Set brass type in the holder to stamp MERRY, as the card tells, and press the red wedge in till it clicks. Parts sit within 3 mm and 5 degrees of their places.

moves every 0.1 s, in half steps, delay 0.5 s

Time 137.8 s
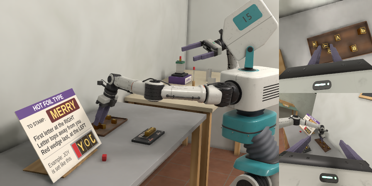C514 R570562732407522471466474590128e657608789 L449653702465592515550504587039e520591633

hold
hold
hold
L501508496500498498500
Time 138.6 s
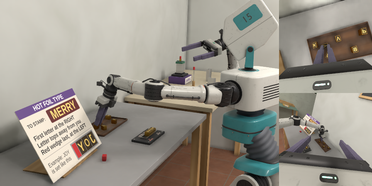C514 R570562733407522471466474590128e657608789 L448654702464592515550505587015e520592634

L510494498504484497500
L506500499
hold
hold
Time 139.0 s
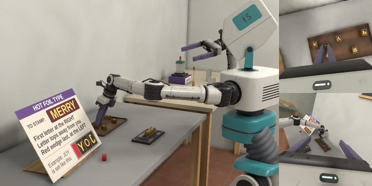C514 R570562733407522471466474590128e657608789 L449653702465593514544503590015e520591634

hold
hold
L495508505502502500500
L489516510502504502500
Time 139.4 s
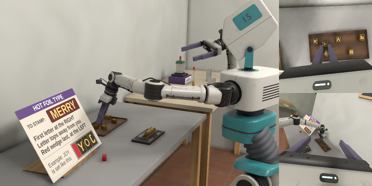C514 R570562733407522471466474590128e657608789 L451651702465593514533498594032e520590633

L489520510
L491520506
L495516505
L496510503
L498506500
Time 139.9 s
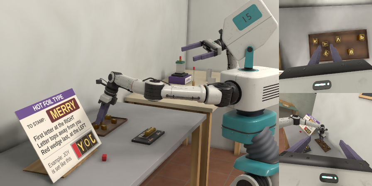C514 R570562733407522471466474590128e657608789 L450651702466593514534498594039e520591633

hold
hold
L500500500500500500476
hold
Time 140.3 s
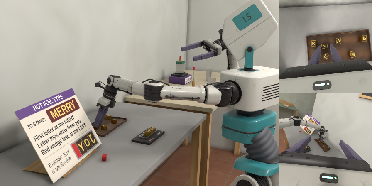C514 R570562733407522471466474590128e657608789 L449655704465593515535498594039e520592635

hold
hold
hold
hold
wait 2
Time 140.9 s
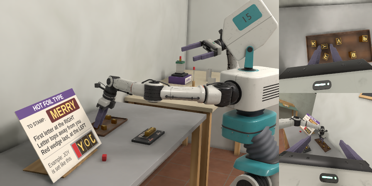C514 R570562733407522471466474590128e657608789 L448656704465592515535498594039e520593635

L500482500
L504462497500504500500
L520446487492518503500
L540442471485534507500e507472454
L560456458479548508500
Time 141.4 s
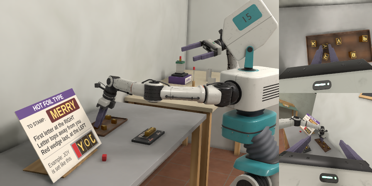C514 R570562733407522471466474590128e657608789 L448656704465592515535498594025e520593635

L577478449477556506500
L584492446476562502500
L586498445479564497500
L588502445483564493500
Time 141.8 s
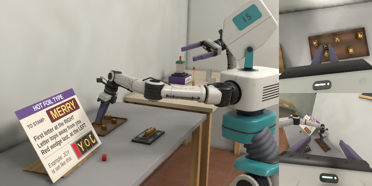C514 R570562733407522471466474590128e657608789 L451647702465592515544502590025e520590633

L589504447486564490500
L589502449492566487500
L589502449497566484500
L587504451503564481500
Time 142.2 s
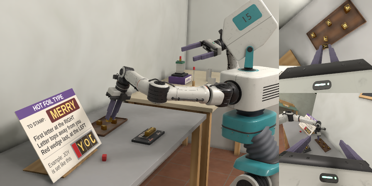C514 R570562733407522471466474590128e657609789 L468643691467593514577518561025e524589616

L586504453507564479500
L582506456511560478500
L575510461515554479500
L554514473514540484500e530518471
